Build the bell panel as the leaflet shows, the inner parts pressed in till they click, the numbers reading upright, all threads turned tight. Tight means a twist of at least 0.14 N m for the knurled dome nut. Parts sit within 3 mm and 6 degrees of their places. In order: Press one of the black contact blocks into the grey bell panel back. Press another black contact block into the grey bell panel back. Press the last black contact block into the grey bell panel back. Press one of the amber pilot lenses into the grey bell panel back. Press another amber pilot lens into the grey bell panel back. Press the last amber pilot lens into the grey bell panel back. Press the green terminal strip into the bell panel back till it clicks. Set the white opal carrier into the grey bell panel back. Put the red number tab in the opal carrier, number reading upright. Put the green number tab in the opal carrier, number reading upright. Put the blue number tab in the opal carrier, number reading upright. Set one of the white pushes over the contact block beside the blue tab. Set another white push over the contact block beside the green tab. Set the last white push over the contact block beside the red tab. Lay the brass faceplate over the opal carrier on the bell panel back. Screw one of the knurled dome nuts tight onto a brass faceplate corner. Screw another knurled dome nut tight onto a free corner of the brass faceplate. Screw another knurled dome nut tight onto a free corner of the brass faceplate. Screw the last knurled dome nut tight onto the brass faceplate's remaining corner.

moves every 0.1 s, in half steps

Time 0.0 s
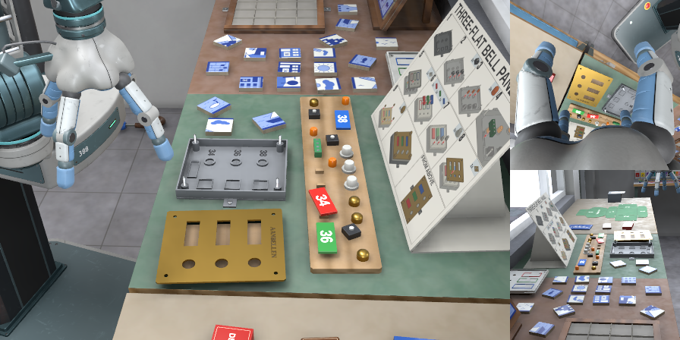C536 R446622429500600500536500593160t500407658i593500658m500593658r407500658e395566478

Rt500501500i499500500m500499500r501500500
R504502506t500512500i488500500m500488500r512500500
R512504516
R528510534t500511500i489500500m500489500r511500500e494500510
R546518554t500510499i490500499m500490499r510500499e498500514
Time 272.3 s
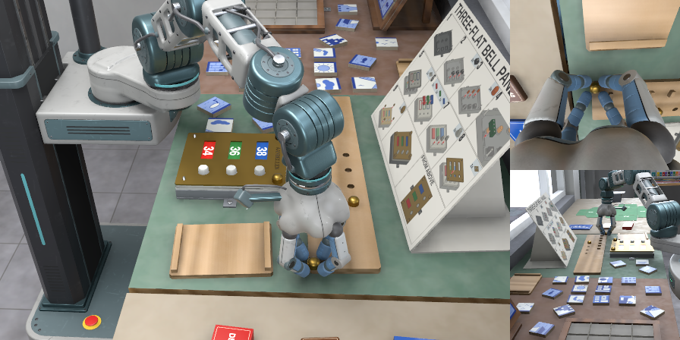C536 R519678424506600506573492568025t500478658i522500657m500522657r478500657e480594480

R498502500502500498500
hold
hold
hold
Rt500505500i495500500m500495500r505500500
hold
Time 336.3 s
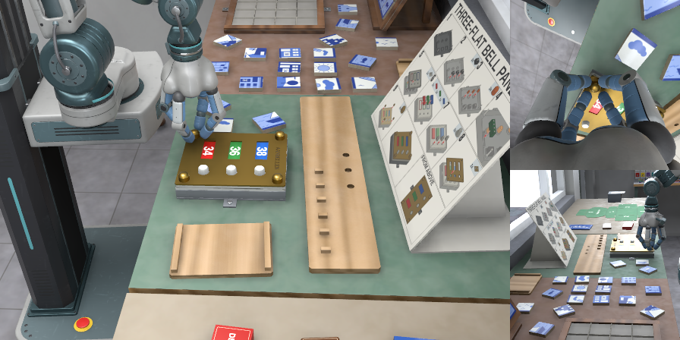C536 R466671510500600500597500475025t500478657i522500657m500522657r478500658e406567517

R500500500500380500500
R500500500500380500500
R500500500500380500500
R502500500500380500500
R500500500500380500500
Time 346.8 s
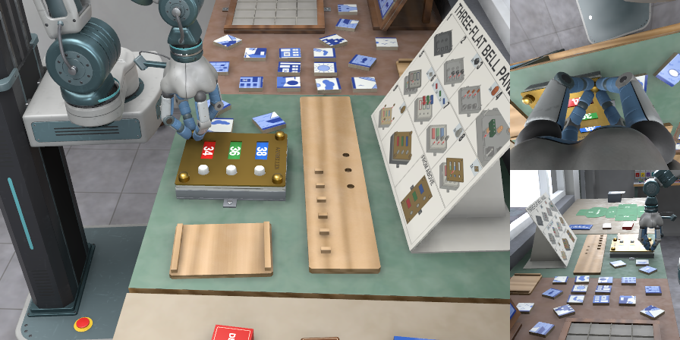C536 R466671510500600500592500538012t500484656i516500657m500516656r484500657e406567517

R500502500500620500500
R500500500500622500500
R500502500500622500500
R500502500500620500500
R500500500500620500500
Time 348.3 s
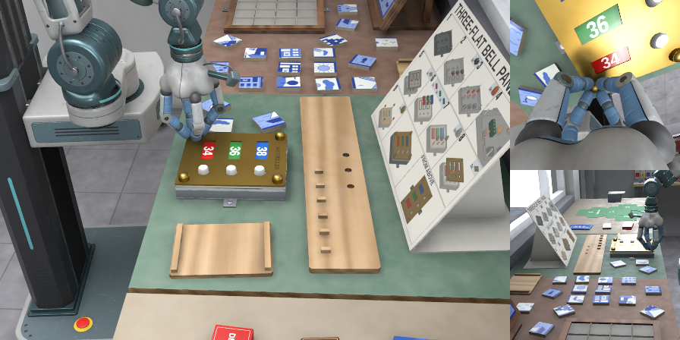C536 R466671510500600500402500480013t500484656i516500656m500516656r484500657e406568517

Re500500520
Re500500518
R500502500498500498500e502496518
Re500500518
Re502500520
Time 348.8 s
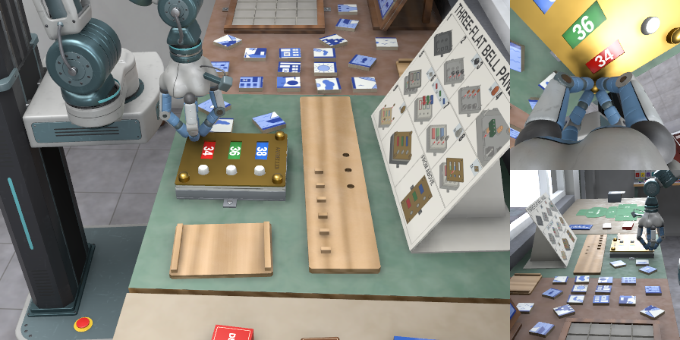C536 R466671510500600500400500492013t500484656i516500656m500516656r484500657e406568517

hold
hold
R500500500t500502499i496499498m500496498r504499498
R500498500500498502500t500501499i499500499m500499499r501500499
R500496500500488500500t500499500i501500500m500501500r499500500
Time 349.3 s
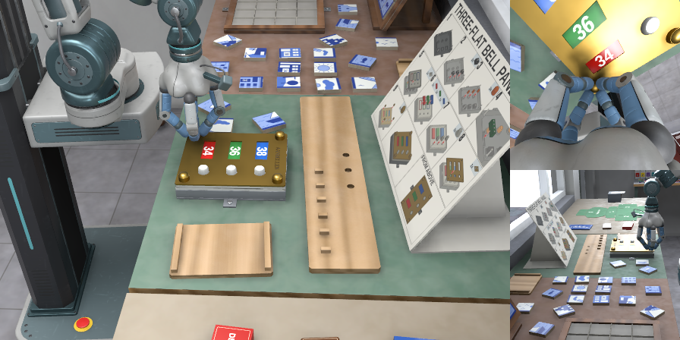C536 R466671510500600500400500492013t500484656i516500656m500516656r484500657e405568517

R500496500500472500500t500497500i503500500m500504500r497500500e502494494
R500498498500434500500t500496500i504500500r497500500
R500500500500398500500m500504500r496500500
R502500500500384500500t500497501i503500501m500503501
R500500500500380500500i503500501m500503501r497500501
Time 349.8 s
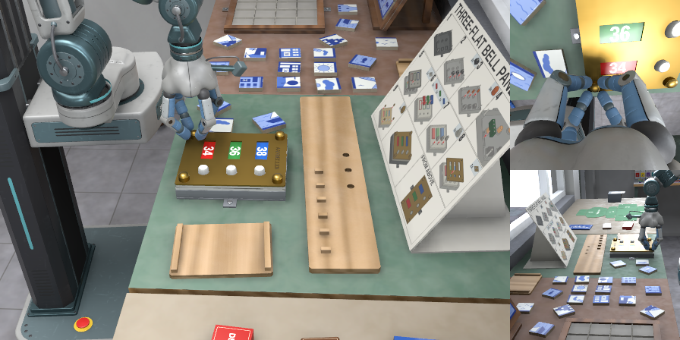C536 R466671510500600500428500431022t500480656i520500657m500520657r480500657e406567516

R500500500502380500500
R500500500502380500500
R500500500500378500500t500499500
R500500500500378500500
R500500500500380500500
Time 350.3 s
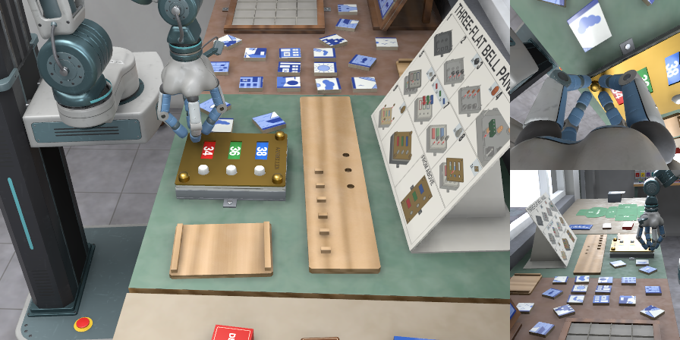C536 R466671510500600500531500405025t500478657i522500657m500522657r478500658e406567517

R500500500500380500500
R500500500500378500500
R500500500500378500500
R500500500500380500500
R500500500500380500500
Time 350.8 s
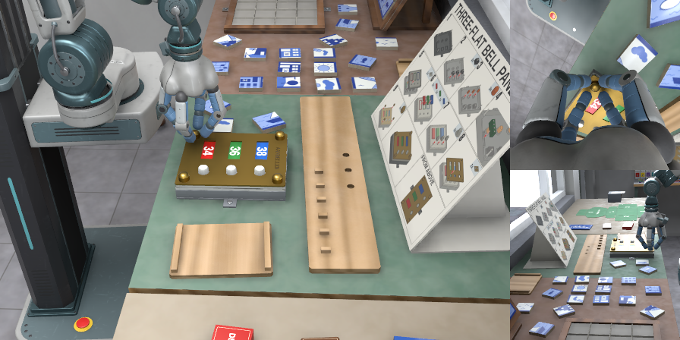C536 R466671510500600500599500486026t500478657i522500657m500522657r478500658e405567517

R500500500500380500500
R500500500500380500500
R500500500500380500500
R500500500500378500500
R500500500500378500500
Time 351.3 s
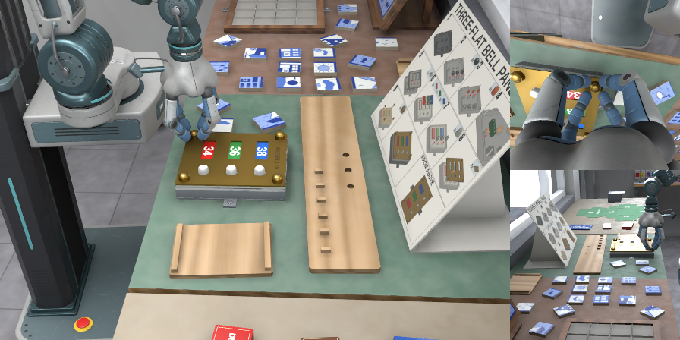C536 R466671510500600500555500583026t500478657i522500657m500522657r478500658e406567517

R500500500500380500500
R500500500500380500500
R500500500500380500500
R500500500500380500500
R500500500500378498500
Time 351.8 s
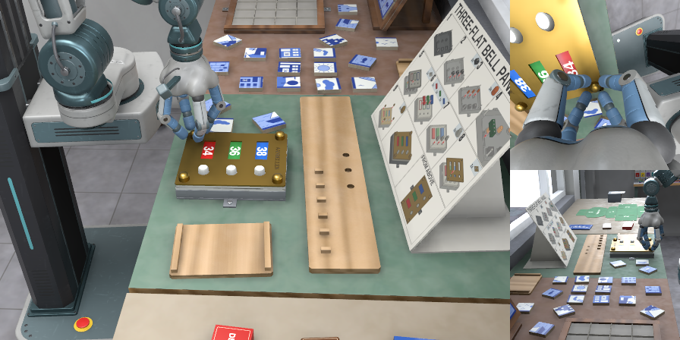C536 R466671510499600500450500586026t500478657i522500657m500522657r478500658e406567517

R500504500500378498500
R500506500500388500500
R500504502500430500500
R500500500500474500500
hold
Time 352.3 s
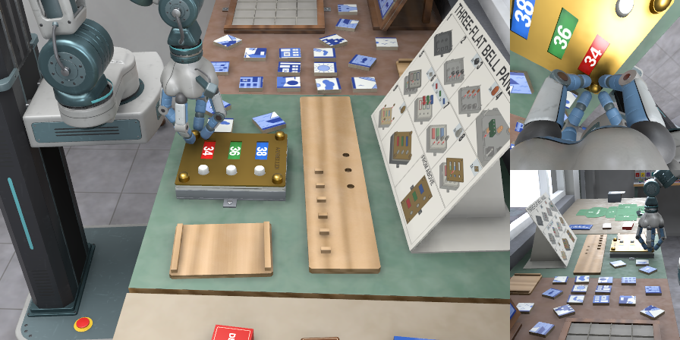C536 R466672510500600500404500527026t500478657i522500657m500522657r478500658e406567517

hold
Rt500504500i495500500m500495500r505500500
R500502500
Rt500504500r505500500
Rt500504500i495500500m500495500r501500500
Rt500504500i495500500m500499500
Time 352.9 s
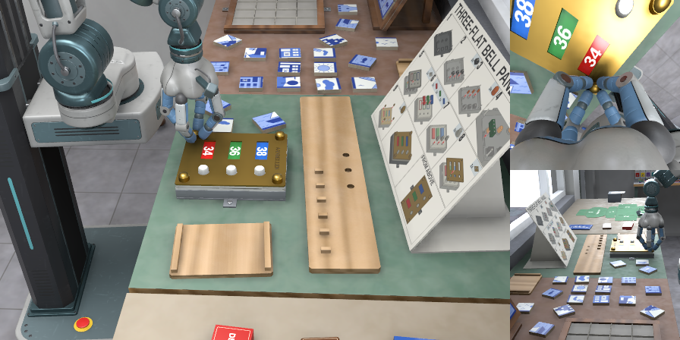C536 R466672510500600500404500527017t500482658i517500658m500518658r481500658e406567517

Rt500506497i490500495m500489495r512500494
Rt500521487i468500478m500467477r536500477
Rt500533474i453500456m500452455r550500455
R500502500500502500500t500533474i453500455m500452454r550500453
R500508500500512500500t500526480i458500460m500458460r544500458
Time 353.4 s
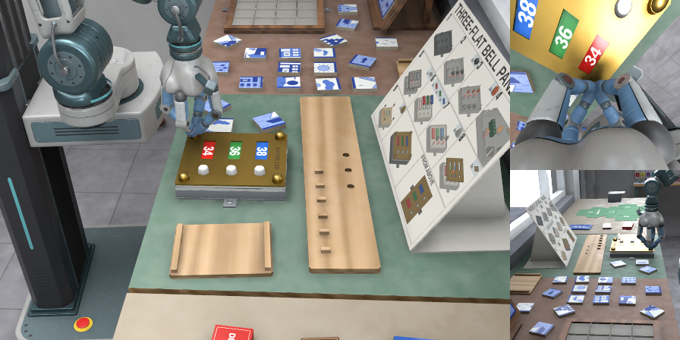C536 R466670510500600500404500528001t500490652i510500654m500510654r490500654e406567517

R500510500500528500500i459500460m500459460r542500459
R500510498500562500500t500526480i458500459m500458459r543500458
R500512498500596500500t500527479i458500458m500458458r543500457
R500512500500614502500i457500457m500457457r544500456
R500512500500618502500t500528478i457500456m500457456r544500455
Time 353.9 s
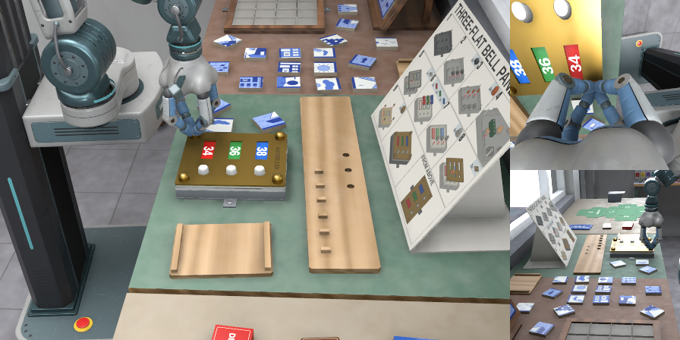C536 R466670510500600500448500586001t500490652i510500654m500510654r490500654e405568517

R500514498500616500500t500528477i456500454m500456454r545500453e512496498
R500514498500616500500e512496496
R500514498500618502500e512498498
R500514498500618502500e512502500
R500514498500616502500e510500500
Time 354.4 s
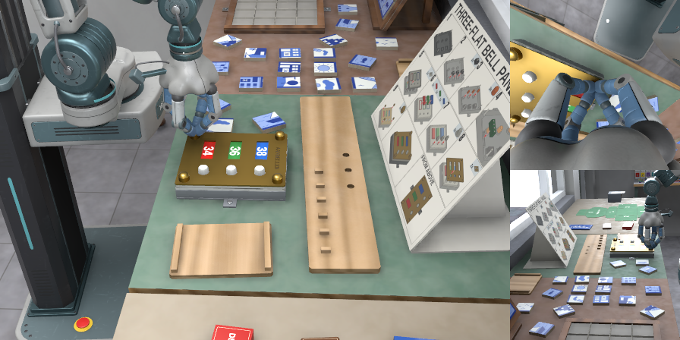C536 R466670510500600500550500587001t500490652i510500654m500510654r490500654e406567517

R500514498500616500500e510500500
R500514498500616500500e508500502
R500514498500618502500e510500502
R500514498500618502500e510500502
R500514498500616500500e508498502
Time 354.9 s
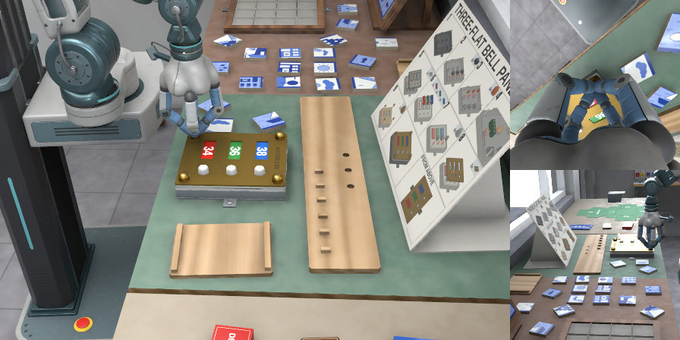C536 R466670510500600500600500498001t500490652i510500654m500510654r490500654e406568517

R500514498500616500500e508498504
R500514498500618502500e510498504
R500514498500618502500e508498504
R500514498500616500500e508496504
R498514498500616500500e508496506
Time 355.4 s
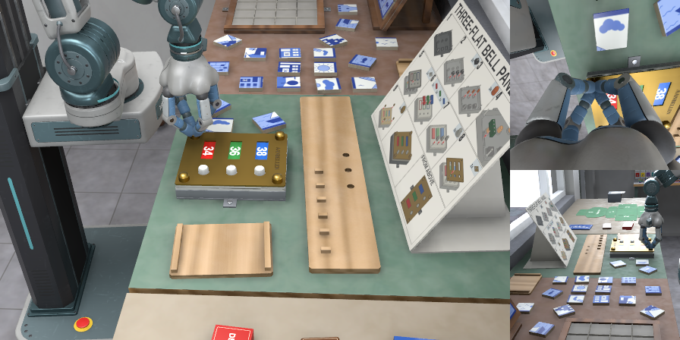C536 R466670510500600500547500412001t500490652i510500654m500510654r490500654e406568517

R500514498500614500500e508498506
R500514498500596500500e508498508
R500514500500578500500e508498508
R500514500500570500500e508498508
R500514500500568500500e508498510
